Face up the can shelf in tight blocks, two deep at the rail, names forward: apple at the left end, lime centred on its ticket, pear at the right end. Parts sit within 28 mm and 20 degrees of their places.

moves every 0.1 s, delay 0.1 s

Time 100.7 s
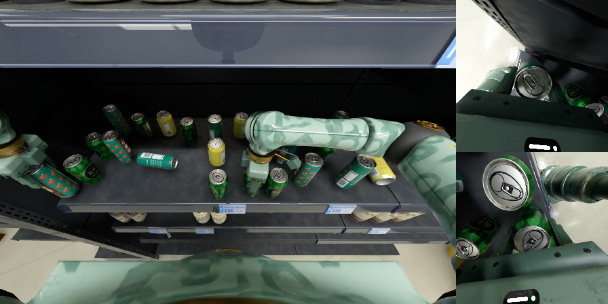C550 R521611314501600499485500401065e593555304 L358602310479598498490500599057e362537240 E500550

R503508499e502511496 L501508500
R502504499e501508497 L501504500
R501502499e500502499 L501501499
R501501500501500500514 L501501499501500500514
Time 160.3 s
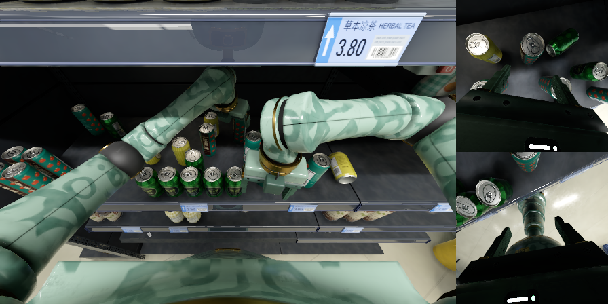C550 R522588293501600500599499484089e592542307 L508587369523584548591500458083e441569305 E500550

L510502529
L505504516
L501503507
L499500502
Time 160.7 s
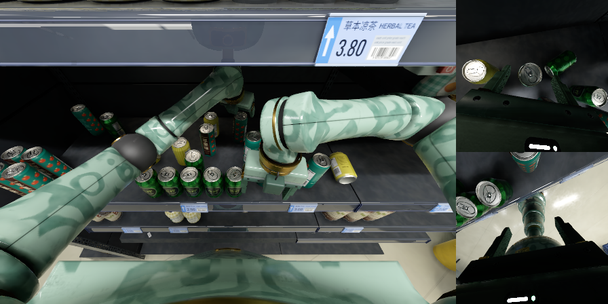C550 R522589293501600500599499484089e592542307 L511589380523582552591500459083e446566306 E500550

hold
hold
L501500500500508500500
L501499500500516500500
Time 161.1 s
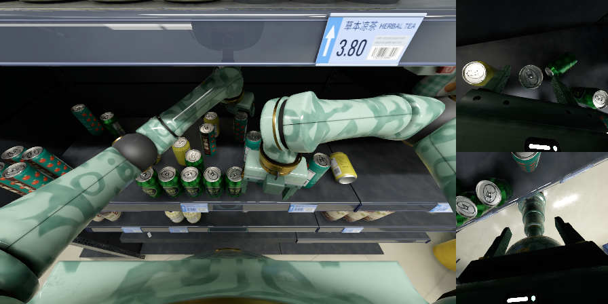C550 R522589293501600500599499484089e592542307 L511588380524582552591500458083e446566306 E500550

L500500499500517500500
L500504499500515500500
L501514499500509500500
L501523499
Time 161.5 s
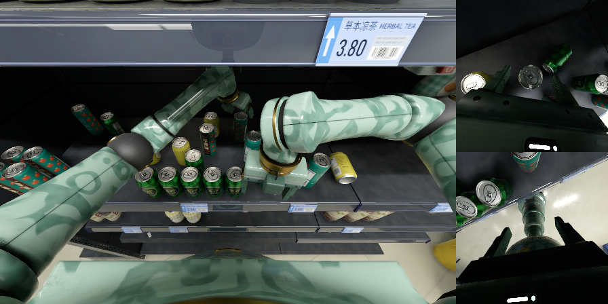C550 R523589293501600500599499484089e593542307 L512590380536582545578500438083e444566305 E500550

L500524499
L499520499
L499515500
L500510500500500500460
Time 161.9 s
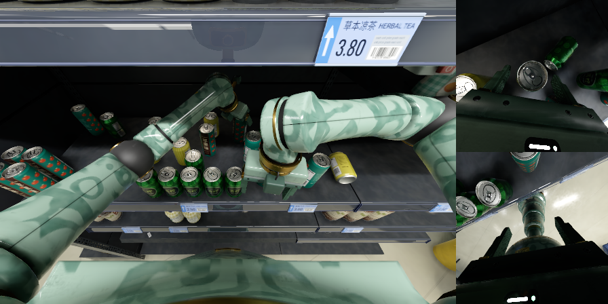C550 R522589293501600500599499484089e592542307 L512601380536582544578500437083e444571304 E500550

L500504499500500500460
L500501499500500500460
L500500500500500500460
L499498500500500500490
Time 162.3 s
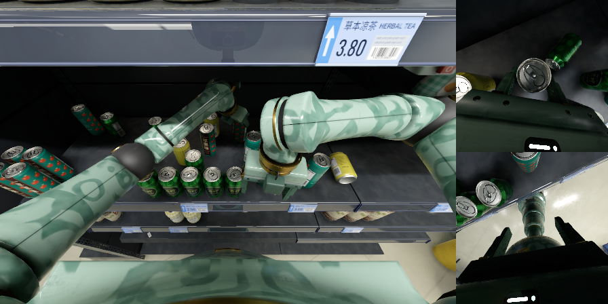C550 R522589293501600500599499484089e592542307 L512602380536582544578500437057e444571303 E500550

L497490503500499500490
L493482509500498499490
L485484521500497499500
L475491532501495500500
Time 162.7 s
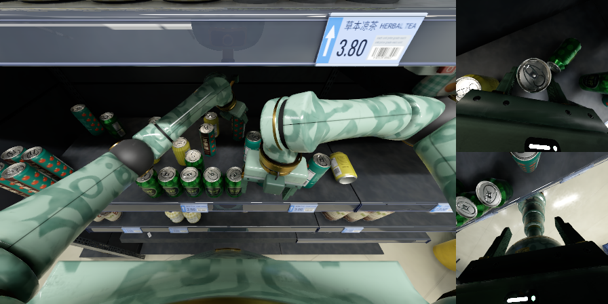C550 R522589293501600500599499484089e592542307 L508597385535582545579499439057e444567305 E500550

L468495540501493500500
L464497543501492500500
L464498538501491500500
L465498530500491500500
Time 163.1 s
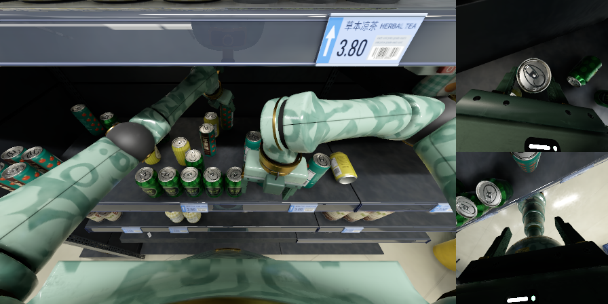C550 R522589293501600500599499484089e592542306 L493597402530582549586500449057e448556308 E500550

L463497520500491500500
L459497511501491500500
L456498500501490500500
L457499489500490500500
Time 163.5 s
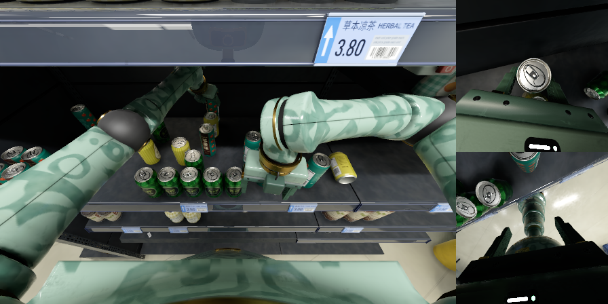C550 R522589293501600500599499484089e592542307 L475596407522582553592500461057e440556309 E500550

L462499478500490500500e450528488
L467498469500490500500e450526484
L468499460500488500500e451526479
L467499453500486500500
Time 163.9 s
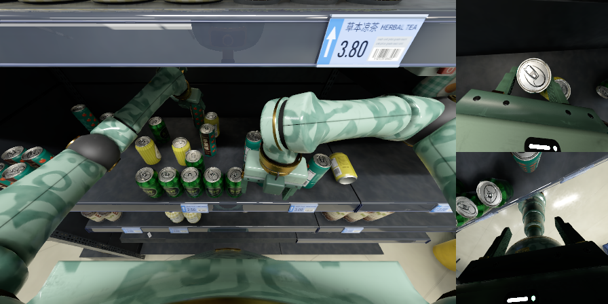C550 R522589293501600499599499484089e593542307 L459596395513582556597500477057e419568301 E500550

L465499449500485500500
L464500448500484500500
L465500447500483500500
L468499447499483500500
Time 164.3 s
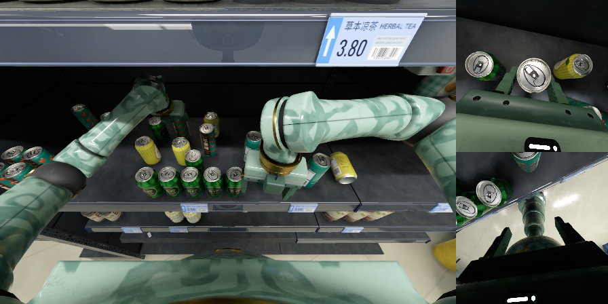C550 R523589293501600499599499484089e593542307 L444596372499581558600500502057e400575288 E500550

L475499451499485500500
L483499457500487500500
L490499461500489500500
L493500463500490500500
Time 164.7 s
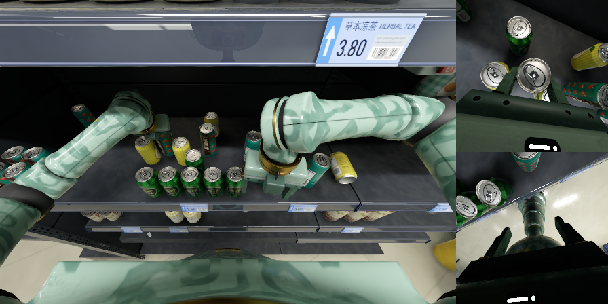C550 R523589293501600499599499484089e593542307 L436596352488582556598500522057e390576278 E500550

L490500464500489500500
L483499464500489500500
L474499468499489500500
L466499473499488500500
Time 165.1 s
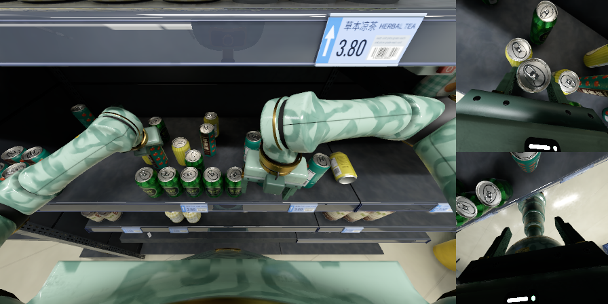C550 R522589293501600499599499484089e592542307 L429596337479582554593500537057e382574270 E500550

L457500478500487500500
L450500481500487500500
L443499482500486500500
L439499482500486501500
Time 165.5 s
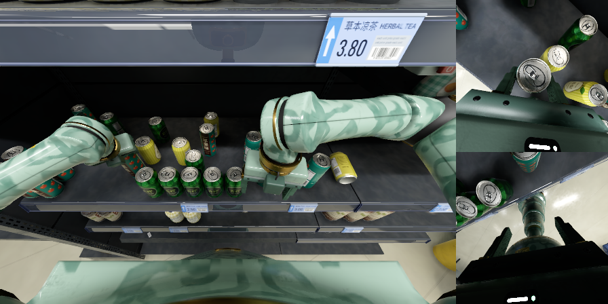C550 R523589293501600500599499484089e593542307 L404597327468582547582499557057e370562255 E500550

L438499481500487501500
L439498481500487500500
L439497482500488501500
L440498482500489501500
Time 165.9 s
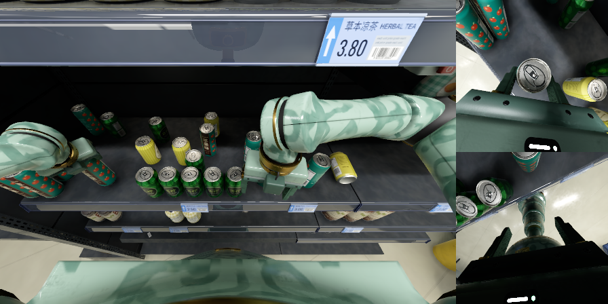C550 R523589293501600500599499484089e593542307 L380597320460582542572499570057e362535238 E500550

L444498483500491500500
L451498485499493500500
L466501489499495501500
L480504493
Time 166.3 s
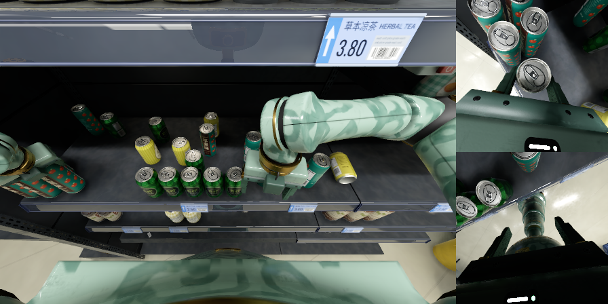C550 R523589293501600500599499484089e593542307 L358598313456582536563500577057e364518232 E500550

L492503496
hold
hold
L501498500
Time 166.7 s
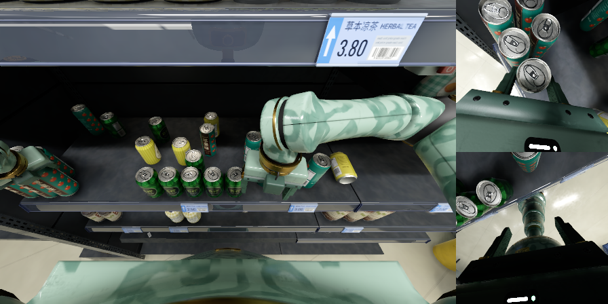C550 R523589293501600500599499484089e593542307 L356598312455582536563500577057e364517232 E500550

hold
L500501500
L500506499
L499508499
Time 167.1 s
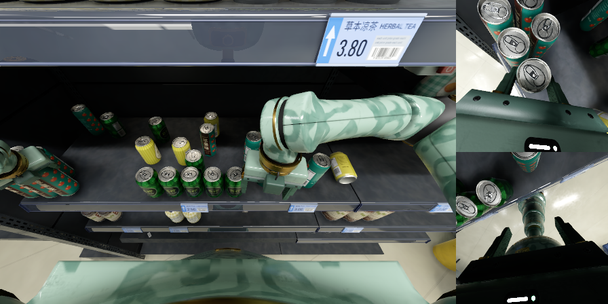C550 R523589293501600500599499484089e593542307 L356600312455582536563500577057e364518232 E500550

L499506500
L500503499
L500501499
L500502499500499500514
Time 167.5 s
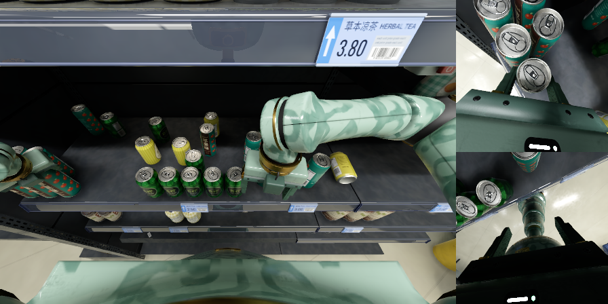C550 R522589293501600500599499484089e592542307 L356602312455582537563500577057e364519232 E500550

hold
L500501500500500500500
hold
L501491499
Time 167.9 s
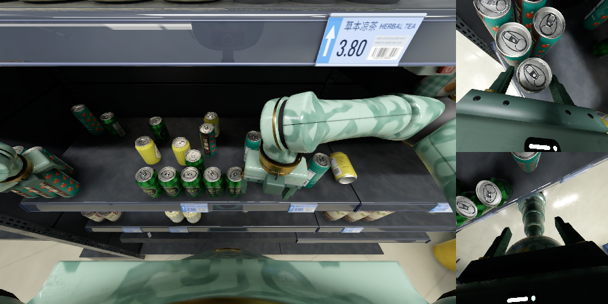C550 R523589293501600500599499484089e593542307 L356602312455582536563500578071e364520233 E500550

L501477499
L503469501500501500500
L509471503500502500500
L520479507499505499500
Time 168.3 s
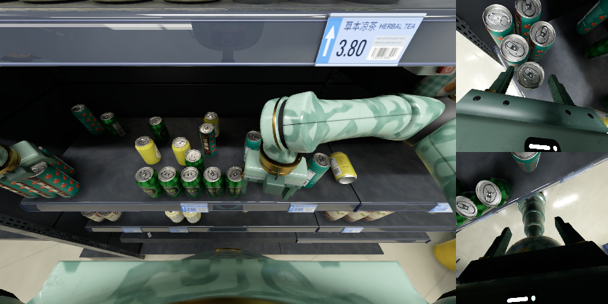C550 R522589293501600500599499484089e592542307 L357591313456582537564500577071e366513230 E500550

L532489514498509498500
L543497518498514498500
L551500521497518498500
L556500522496522497500
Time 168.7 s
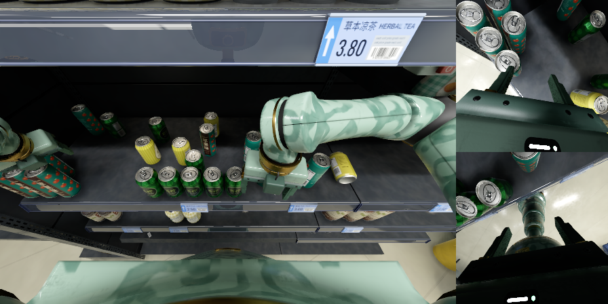C550 R522589293501600500599499484089e592542307 L379588322468585542581501559071e363522235 E500550

L555500521496524497500e497575522
L553501520496525497500e506581527
L553501521496527498500
L554501520495528499504
